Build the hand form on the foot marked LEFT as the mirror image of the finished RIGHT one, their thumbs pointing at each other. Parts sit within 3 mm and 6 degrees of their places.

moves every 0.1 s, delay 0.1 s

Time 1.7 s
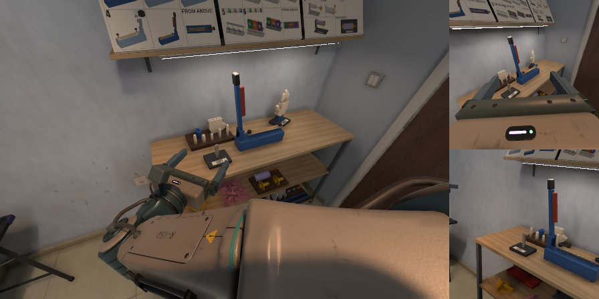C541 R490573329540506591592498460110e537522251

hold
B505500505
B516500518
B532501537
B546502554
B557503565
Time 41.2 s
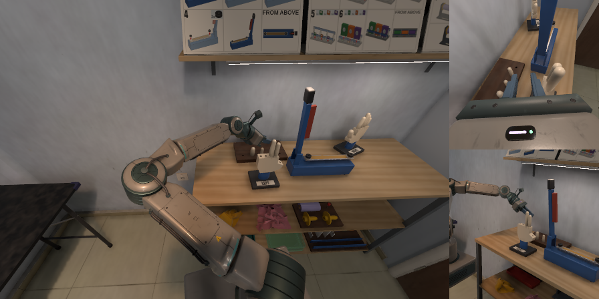C541 R555620406575556535544499410027e453583316

R516536538500496500514
R516537536500496500500
R516539534501496500500
R516538527501497501500
R514536520e517513522
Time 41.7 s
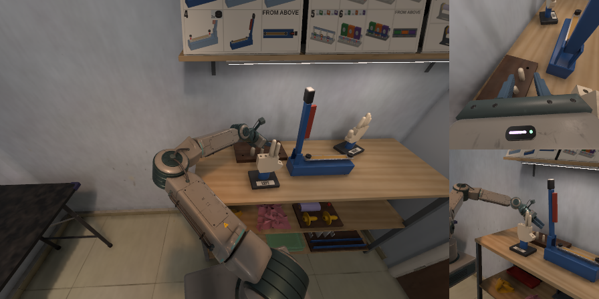C541 R563640425572557540550499413041e465592336

R510527512500499500500
R506518506
R503509502500499500500
R501503500
hold
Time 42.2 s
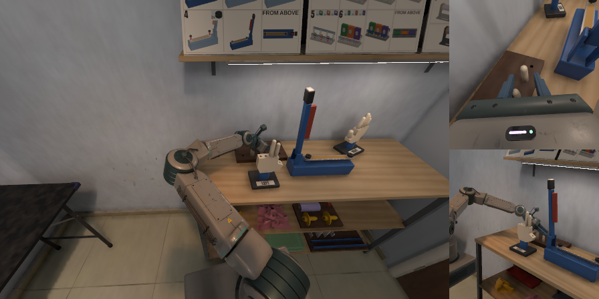C541 R567649429571557541551499414041e468595340

hold
hold
R504504502
R509508505
R515512509
R517513510
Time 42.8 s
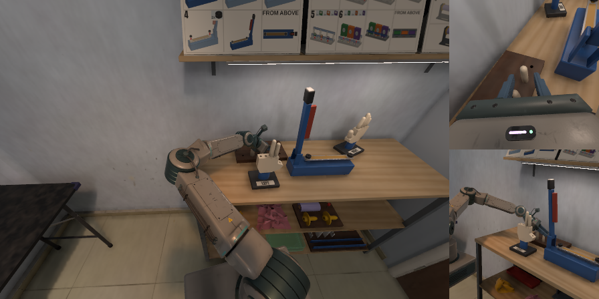C541 R568650430571557541551499414041e470596342

R514511508
R509508506
hold
hold
hold
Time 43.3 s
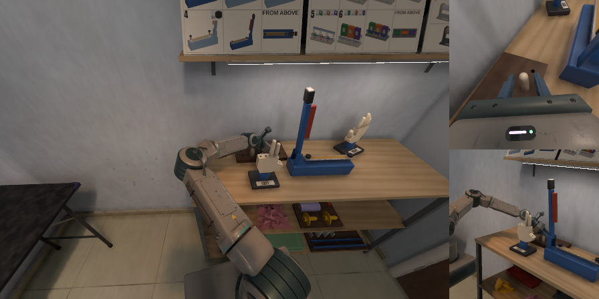C541 R574655433571557541551499414041e475599346

R500500500500500500460
hold
hold
hold
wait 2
R500494500
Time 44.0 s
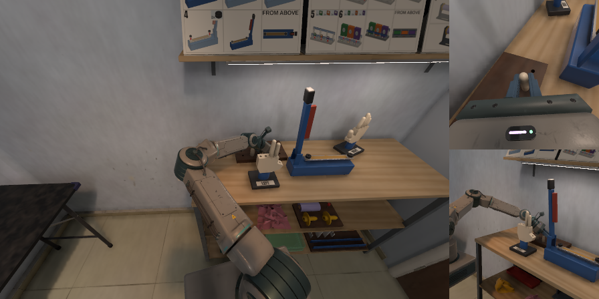C541 R574655433571557541551499414018e475599346

R500486499
R499474497500501500500
R496465494501502500500
R490460485500504500500
R484459476500507500500
